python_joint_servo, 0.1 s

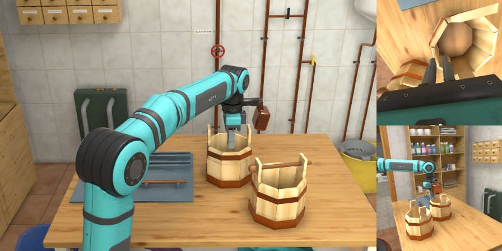R joints 27 9 87 0 84 58, 671 -314 168, 0 0 -100, 100 8 0, 15. Camera -487 -275 829, 89 8 -46, 8 -100 -2
arm.servo_j([0.475, 0.149, 1.516, -0.001, 1.470, 1.020])
arm.gripper.move(0.015)

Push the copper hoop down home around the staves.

arm.servo_j([0.478, 0.143, 1.555, -0.004, 1.440, 1.017])
